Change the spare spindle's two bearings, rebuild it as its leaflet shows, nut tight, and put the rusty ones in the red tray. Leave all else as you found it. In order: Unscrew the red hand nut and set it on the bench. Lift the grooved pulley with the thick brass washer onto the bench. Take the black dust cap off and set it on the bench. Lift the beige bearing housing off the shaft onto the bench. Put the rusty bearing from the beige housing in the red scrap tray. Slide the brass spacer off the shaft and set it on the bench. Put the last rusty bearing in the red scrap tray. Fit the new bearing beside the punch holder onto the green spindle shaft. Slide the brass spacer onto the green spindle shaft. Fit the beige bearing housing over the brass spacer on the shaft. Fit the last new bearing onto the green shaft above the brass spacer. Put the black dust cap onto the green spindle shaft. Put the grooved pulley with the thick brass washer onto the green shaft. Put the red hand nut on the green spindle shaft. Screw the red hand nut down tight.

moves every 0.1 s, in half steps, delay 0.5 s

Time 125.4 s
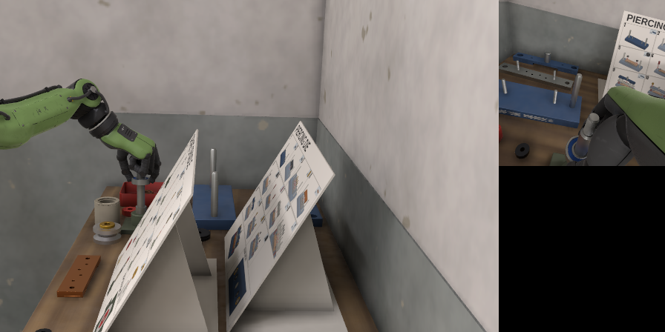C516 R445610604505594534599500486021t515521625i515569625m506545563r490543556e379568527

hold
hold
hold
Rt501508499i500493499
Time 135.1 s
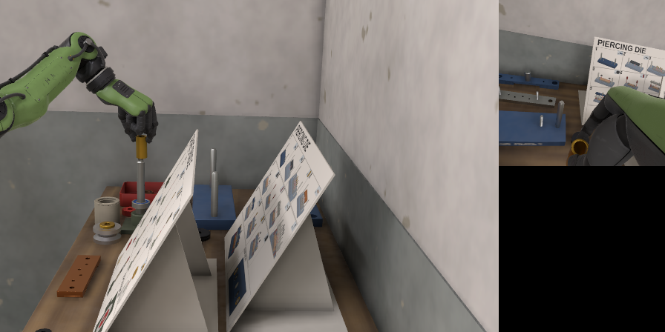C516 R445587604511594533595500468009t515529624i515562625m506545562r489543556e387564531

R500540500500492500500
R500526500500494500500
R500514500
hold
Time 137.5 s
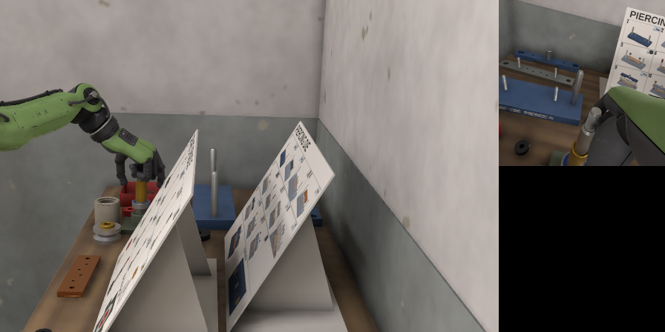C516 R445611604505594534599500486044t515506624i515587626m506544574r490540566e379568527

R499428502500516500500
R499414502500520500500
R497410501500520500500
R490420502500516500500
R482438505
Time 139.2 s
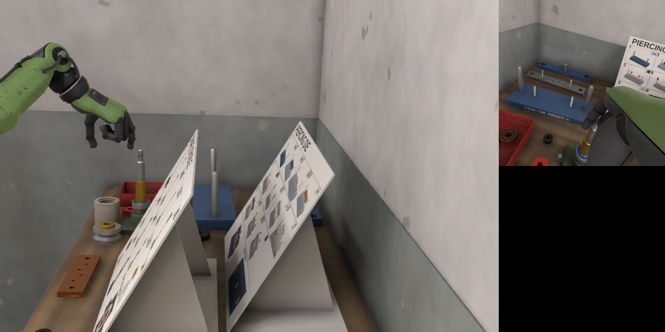C516 R427593609501594534600500498044t515506624i515587626m506544574r490540566e374570527

R500518500
hold
hold
hold
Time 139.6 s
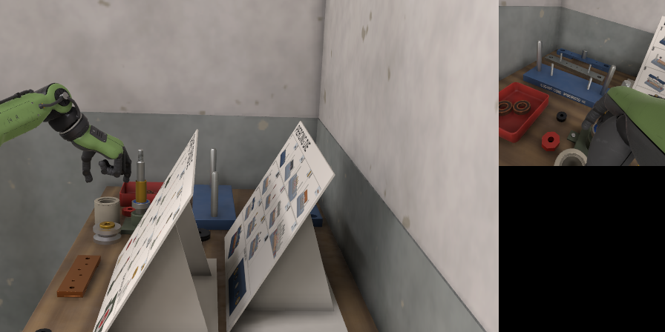C516 R425613610496594534599500511044t515506624i515587626m506544574r490540566e366572525

R500500500
R500502500
R498514499502498501500
R498526499
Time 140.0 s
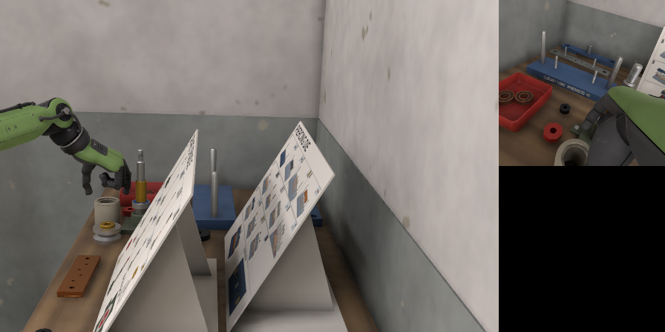C516 R425618610495594533599500514044t515506624i515587626m506544574r490540566e365572525

R499532497500496500500
R500530500
R500520500500498500500
hold
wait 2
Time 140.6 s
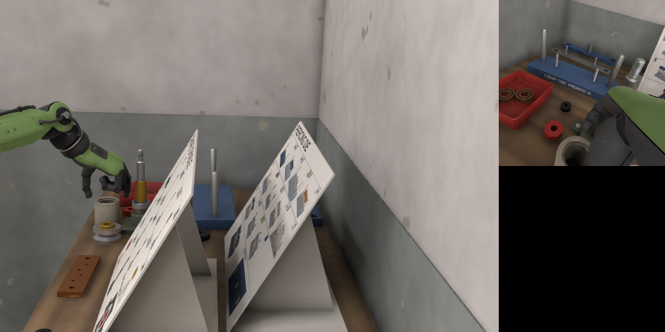C516 R425621610495594534599500514044t515506624i515587626m506544574r490540566e364573525

hold
Rt500504500i500496500
Rt500512500i500489500
Ri500489500
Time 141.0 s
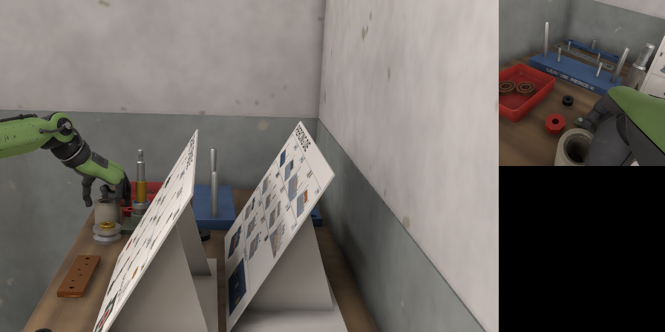C516 R425625610494594534599500516044t515506624i515587626m506544574r490540566e363573526

Rt500505500i500495500
Rt500502500i500496500
Rt501512499i501486498m500500498r500500498
Rt501522496i502477495m500500497r500500497
Rt502524495i503476494m500500497r500500497
Rt502527495i503474494m500500497r500500497
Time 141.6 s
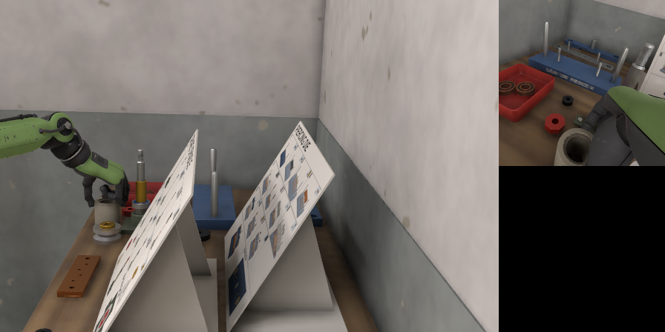C516 R425625609494594534599500516034t515512625i515579626m506544574r490540566e363573526

Rm500500497r500500497
Rm500500497r500500497
Ri503475494m500500497r500500497
hold
Rm500500497r500501498
R500498500
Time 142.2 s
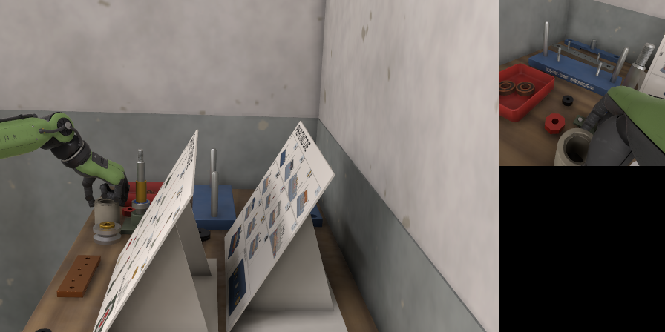C516 R425625610494594534599500516032t515513624i515577625m507544570r490540562e363573526

R500486500m500500497r500501498
R500468500500502500500
R499442502500506500500
R497418501500510500500m500501499r500502499
R497400501501512498500
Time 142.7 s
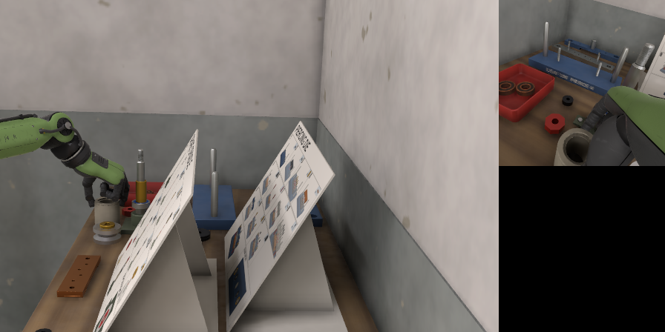C516 R425625610494594534599500516032t515513624i515577625m507544566r490541558e363573526

R497390501501514498500
R497388501500518500500
R497388501500518500500
R497392501500518500500
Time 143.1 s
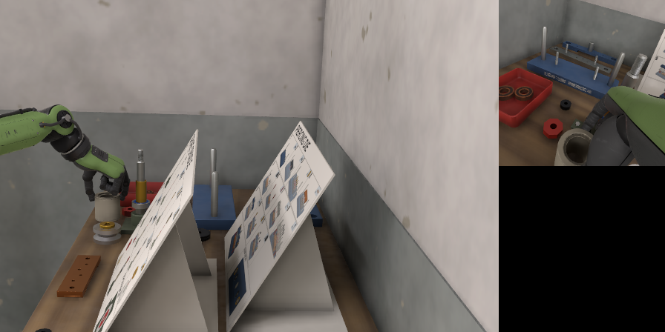C516 R425620609495594533599500514032t514513624i515577625m507544563r490542556e365572525

R502398501500520500500
R518414495500524500500
R538432489500530500500
R556458483500534500500
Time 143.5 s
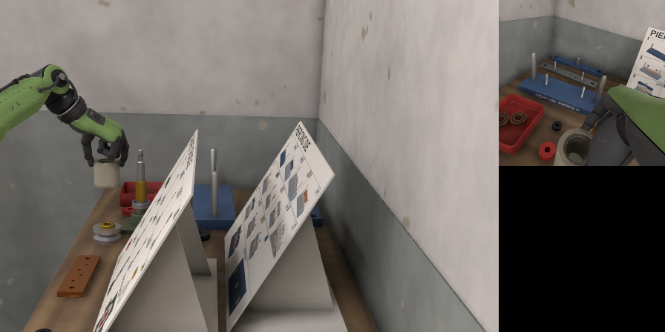C516 R425599609499594534600500504033t514513624i515577625m507545562r490543555e371570525

R566478479500534500500
R566496479500530500500
R557502482500524500500
R534512487
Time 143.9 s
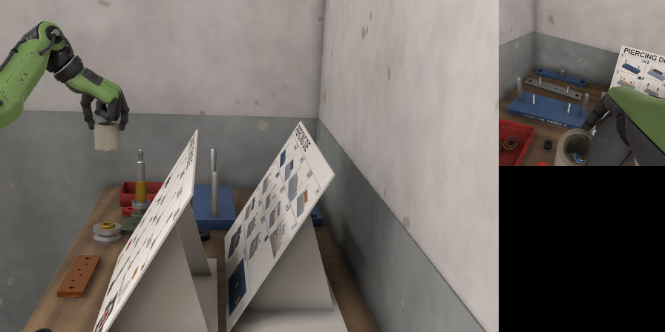C516 R426579609504594534599500489033t514513624i515577625m507545562r490543555e379569532

R517516492
R504512495
R499502497500500500500
hold
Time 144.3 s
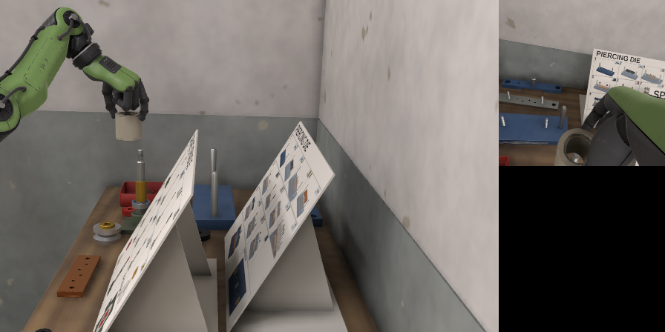C516 R439574605511594533594500466033t514513624i515577625m507545562r490543555e389564535

R497496501
hold
hold
hold
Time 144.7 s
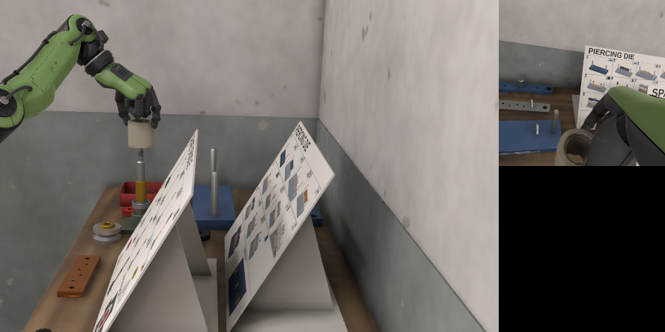C516 R445577603513594532592500461033t514513624i515577625m507545562r490543555e390563534

R496494500
hold
hold
R497496501
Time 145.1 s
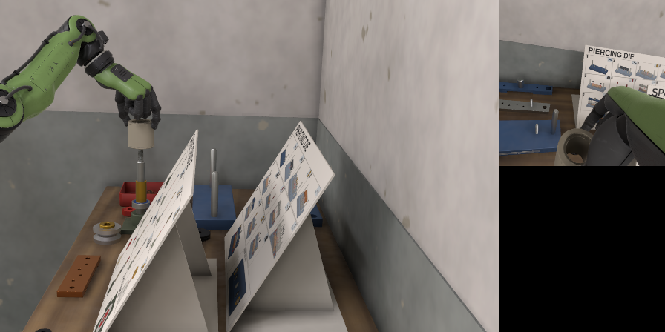C516 R445578603513594532592500461033t514513624i515577625m507545562r490543555e390563534

hold
R497502501
R500510500500498500500
R500524500500494500500
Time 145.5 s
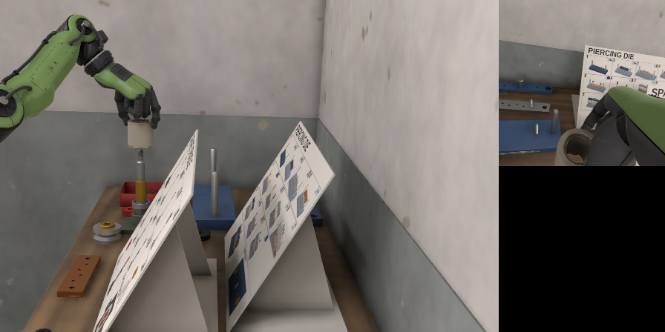C516 R444577603513594532592500461033t514513624i515577625m507545562r490543555e390563534

R500536500500492500500
R497552501500488500500t504526495
R498566499500484500500
R498574499500482500500
R500576500500480500500
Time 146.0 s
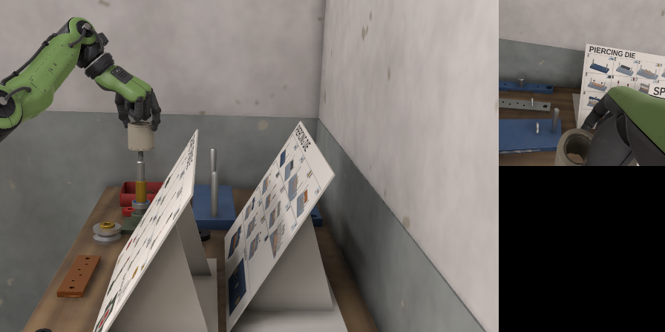C516 R445579603513594532593500462033t514513624i515577625m507545562r490543555e389563534

R499572502502482501500
R497560501503486499500
R497544501503488499500
R498530499500492500500
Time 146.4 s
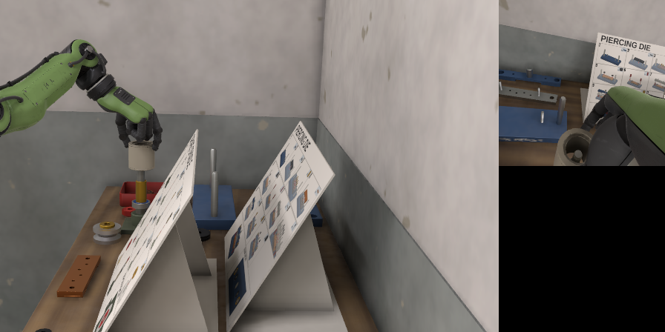C516 R445591603510594532596500471033t515513624i515577625m507545562r490543555e385565530

R498518499500496500500
R497504501500498500500
R496502498
hold
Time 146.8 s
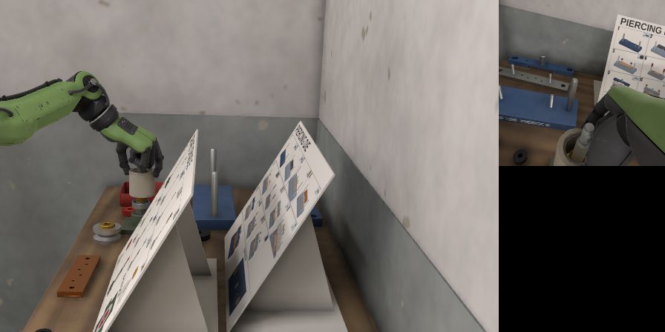C516 R445606603506594534598500482033t516513624i515577625m507545562r490543555e380567527

hold
Rt501526495
R499500502t500513498i501487498
Rt501500500i500499500
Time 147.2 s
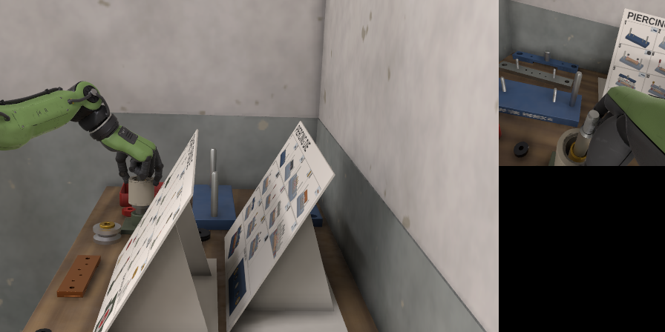C516 R445610603505594534599500485033t516513624i515577625m507545562r490543555e379567526

Rt501499500i500502500
Rt501498500i501503500
Rt500497500i500503500
Rt500493500i500507500m500499503r500499502
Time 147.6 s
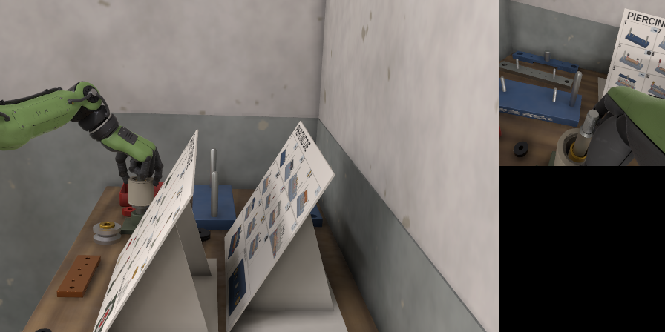C516 R445610603505594534599500485033t516513624i515577625m507545562r490543555e379567526

Rt500495500i500507500m500499506r500499505
Rt499498500m500500506r500499505
Rm500500506r500499505
Rm500500505r500499505
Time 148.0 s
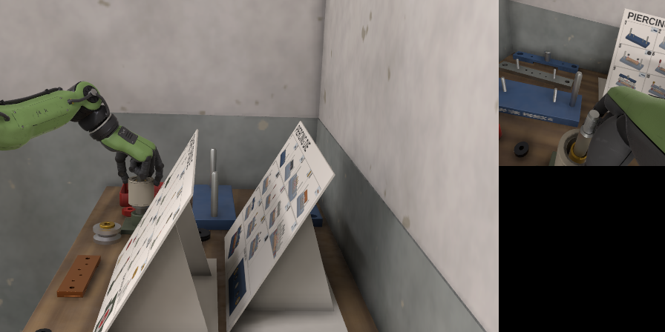C516 R445610604505594534599500485037t516510624i515580625m507545562r490543555e379567527

Rt500501500m500499504r500499504
Rm500500503r500499503
R500492500500502500500
R500478500500504500500
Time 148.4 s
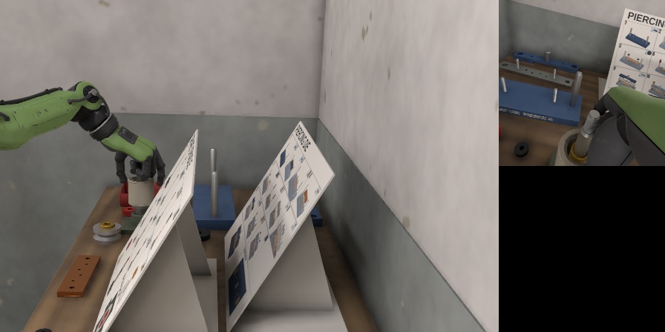C516 R445610604505594534599500485045t515505624i515587625m507544569r490542560e379567527

R500456500500510500500
R497434501500514500500
R499416502500520500500
R499406502500522500500
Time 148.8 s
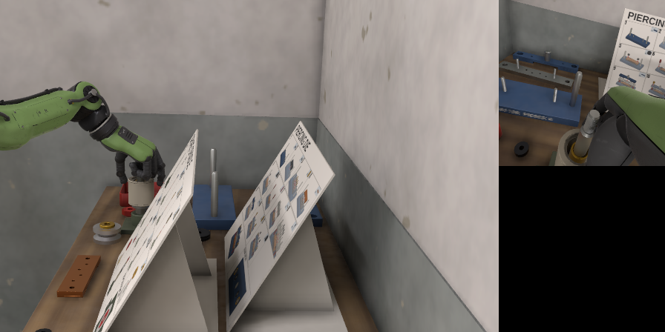C516 R445610603505594534599500485044t515506624i515587625m507544574r490541565e379567527

R500408500500522500500
R501418498498520499500
R509436491497520501500
R520456480497524501500
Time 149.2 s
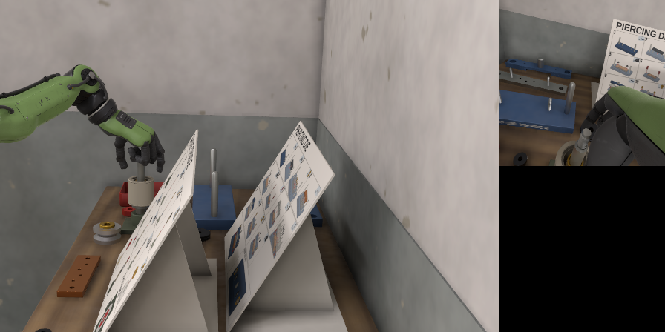C516 R445599603508594534597500478044t515506624i515587625m507544574r490540566e381566527

R528486473497524503500
R532518468497520503500
R534544467497514503500
R536560464497512501500
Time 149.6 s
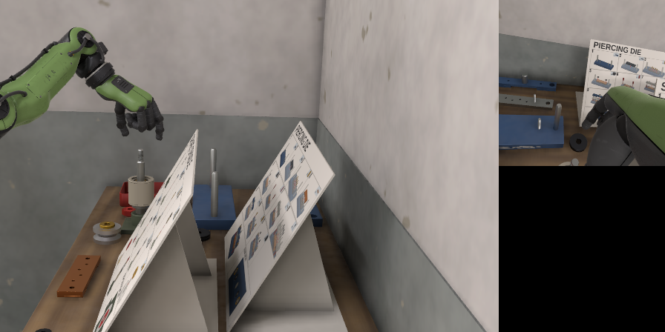C516 R445582603513594532593500463044t515506624i515587625m507544574r490540566e388564532

R538570460497510501500
R544580456495510502500
R547586453495508502500
R547588453497506503500
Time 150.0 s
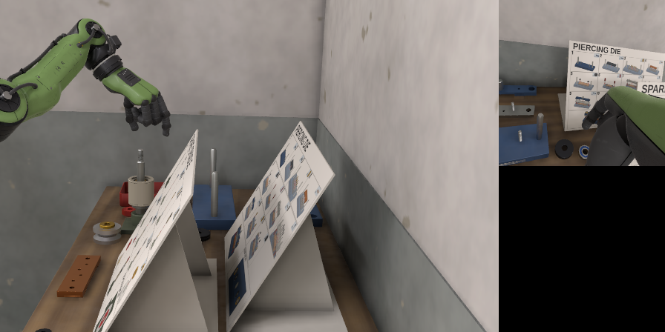C516 R451581598516595528586500449044t515506624i515587625m507544574r490540566e392561534

R546590455497502503500
R544590456497496503500
R537588462497488501500
R526582472497482501500
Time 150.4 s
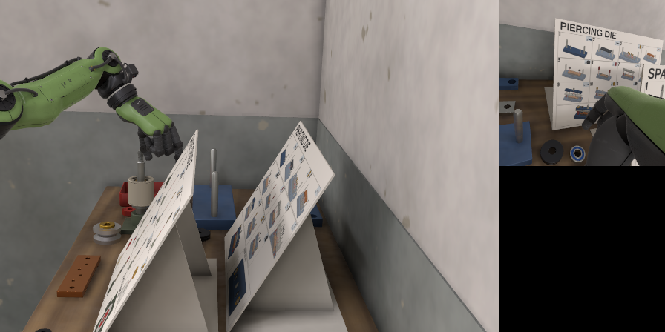C516 R459596589516596524582500443044t515506624i515587625m507544574r490540566e391561529

R514568482498480499500
R508546493500484500500
R503526497500490500500
R500510500
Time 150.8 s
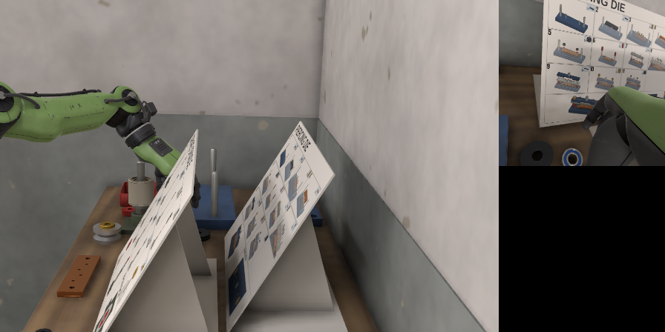C516 R468615580514597521582500443044t515506624i515587625m507544574r490540566e391561529

R500502500501498498500
hold
hold
hold
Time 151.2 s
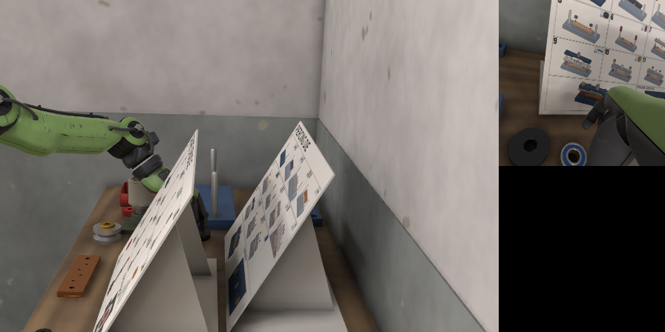C516 R471628577511597522588500453044t515506624i515587625m507544574r490540566e390562530

hold
hold
R500500500
hold
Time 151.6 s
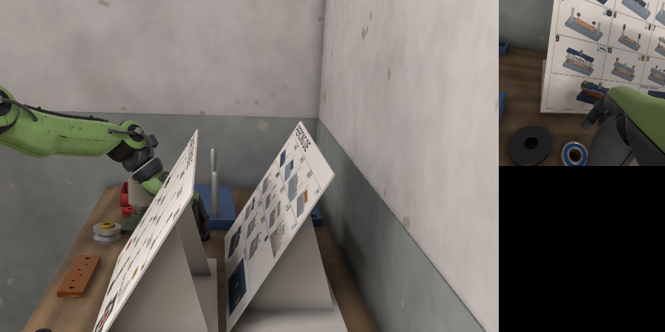C516 R471628577511597522589500455044t515506624i515587625m507544574r490540566e389562530

hold
R500500500
hold
R500502500t500503500i500496500
R501512498500496500500t500504500i500495500
R501522498500492500500t500504500i500495500
R500528500500490500500t500504500i500495500
R502524501500492500500t500504500i500497500
R502514501500494500500t500504500
Rt500505500i500494500m500500499
Rt500501500i500499500m500499500
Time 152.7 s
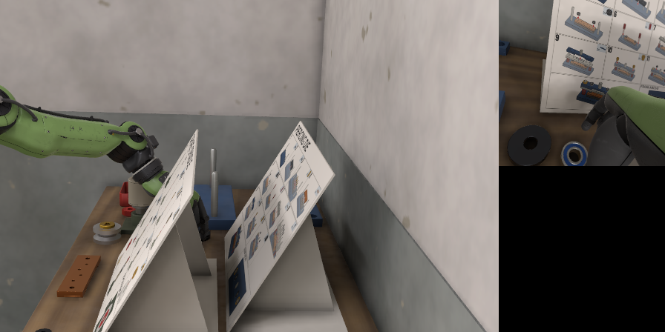C516 R472629577511597522590500456040t515508624i515584625m507544574r490540566e389562530

Ri500501500
Rt500503500i500496500m500500501
R500500500t500512500i500488500
Ri500488500
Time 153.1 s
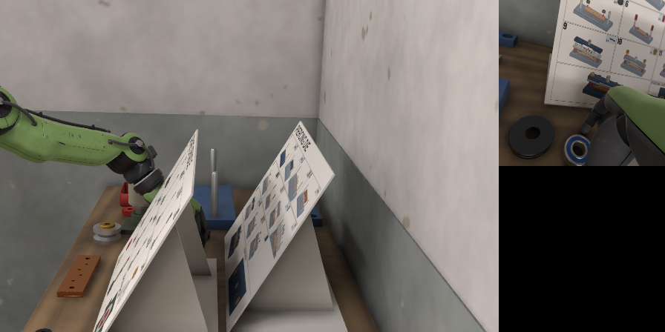C516 R472634577510597523592500461033t515513624i515580625m507544574r490540566e389563532

Rt500506500i500497500
Rt500504499i501495499m500500499
Rt501509498i502489497m500500497r500500497
Rt501513497i502484496
